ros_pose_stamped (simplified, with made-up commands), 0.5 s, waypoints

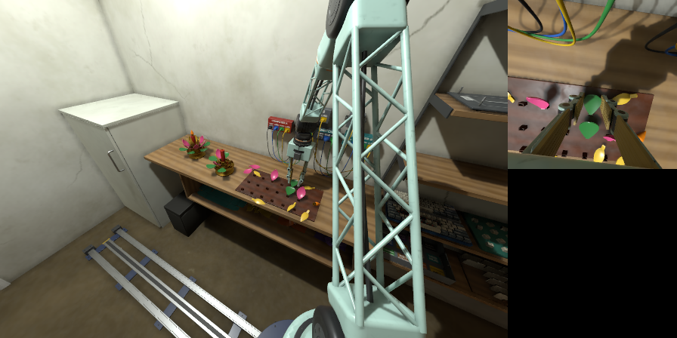R 685 -294 43, -4 3 -100, -76 -65 1, 42. Base. Head -20 37. Camera 62 181 682, 75 -27 -60, -34 -94 0
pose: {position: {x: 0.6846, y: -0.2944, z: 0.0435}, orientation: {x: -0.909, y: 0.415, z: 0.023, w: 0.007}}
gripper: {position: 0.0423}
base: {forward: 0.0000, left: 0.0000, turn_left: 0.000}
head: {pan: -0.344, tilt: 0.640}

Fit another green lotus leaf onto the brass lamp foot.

pose: {position: {x: 0.6846, y: -0.2945, z: 0.0500}, orientation: {x: -0.910, y: 0.415, z: 0.022, w: 0.006}}
gripper: {position: 0.0377}
base: {forward: -0.0001, left: 0.0000, turn_left: 0.000}
